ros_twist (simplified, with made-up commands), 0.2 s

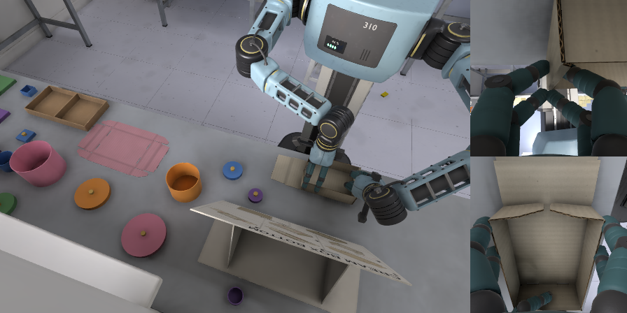R 417 86 45, 0 0 -100, -97 -25 0, 109, tips 19 -65 132, 19 61 132, -19 60 132, -19 -65 131. L 377 216 51, -68 -25 -69, 31 -95 4, 2, tips 18 13 131, 19 -5 131, -19 -7 132, -19 4 129. Base. Camera 930 138 781, -46 -32 -82, -56 83 -1

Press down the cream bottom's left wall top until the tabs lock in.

right_twist: {linear: {x: -0.002, y: 0.001, z: 0.001}, angular: {x: 0.00, y: 0.00, z: 0.00}}
right_gripper: {position: 0.094}
right_thumb: {thumb_x: 0.000, thumb_y: 0.000, thumb_z: 0.000}
right_index: {index_x: 0.000, index_y: 0.000, index_z: 0.000}
right_middle: {middle_x: 0.000, middle_y: 0.000, middle_z: 0.000}
right_ring: {ring_x: 0.000, ring_y: 0.000, ring_z: 0.000}
left_twist: {linear: {x: -0.001, y: -0.010, z: 0.003}, angular: {x: -0.09, y: -0.05, z: 0.54}}
left_gripper: {position: 0.000}
left_thumb: {thumb_x: 0.000, thumb_y: 0.000, thumb_z: 0.000}
left_index: {index_x: 0.000, index_y: 0.000, index_z: 0.000}
left_middle: {middle_x: 0.000, middle_y: 0.000, middle_z: 0.000}
left_ring: {ring_x: 0.000, ring_y: 0.000, ring_z: 0.000}
cmd_vel: {linear: {x: 0.000, y: 0.000}, angular: {z: 0.00}}
